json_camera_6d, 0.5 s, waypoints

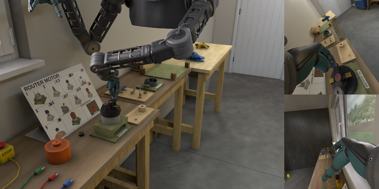R -404 -358 1134, 23 87 -44, -74 -14 -65, 96, tips 15 -12 123, 21 106 124, 4 106 125, -13 107 122. L -138 5 1304, 0 91 41, -33 38 -86, 0, tips 5 -51 117, 23 -55 125, 5 -56 125, -10 -43 56. Base. Camera 1548, -1 -92 -40
{"right": {"position": [-0.404, -0.358, 1.134], "rotation": [0.628, -0.478, -0.614, -0.744, -0.139, -0.653], "gripper": 0.096, "thumb": [0.015, -0.012, 0.123], "index": [0.021, 0.106, 0.124], "middle": [0.004, 0.106, 0.125], "ring": [-0.013, 0.107, 0.122]}, "left": {"position": [-0.138, 0.005, 1.304], "rotation": [0.945, 0.132, -0.298, -0.326, 0.384, -0.864], "gripper": 0.000, "thumb": [0.005, -0.051, 0.117], "index": [0.023, -0.055, 0.125], "middle": [0.005, -0.056, 0.125], "ring": [-0.010, -0.043, 0.056]}, "base": [0.000, 0.000, 0.000]}

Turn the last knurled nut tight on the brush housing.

{"right": {"position": [-0.404, -0.358, 1.134], "rotation": [0.628, -0.479, -0.613, -0.744, -0.140, -0.653], "gripper": 0.096, "thumb": [0.015, -0.012, 0.123], "index": [0.021, 0.106, 0.124], "middle": [0.004, 0.106, 0.125], "ring": [-0.013, 0.107, 0.122]}, "left": {"position": [-0.137, 0.008, 1.299], "rotation": [0.948, 0.120, -0.295, -0.318, 0.380, -0.868], "gripper": 0.033, "thumb": [0.015, -0.020, 0.125], "index": [0.024, -0.070, 0.126], "middle": [0.007, -0.069, 0.125], "ring": [-0.010, -0.040, 0.065]}, "base": [0.000, 0.000, 0.000]}
